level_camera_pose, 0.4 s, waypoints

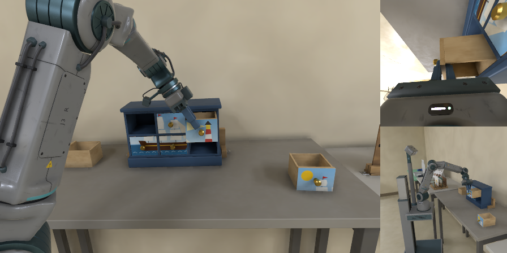R 6 222 721, 53 85 -3, 6 0 100, 9. Base. Camera 416, -2 30 95, 100 5 0
R501555430553585497506500600009 B500500500

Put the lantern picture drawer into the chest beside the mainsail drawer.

R502556436554584498506498600000
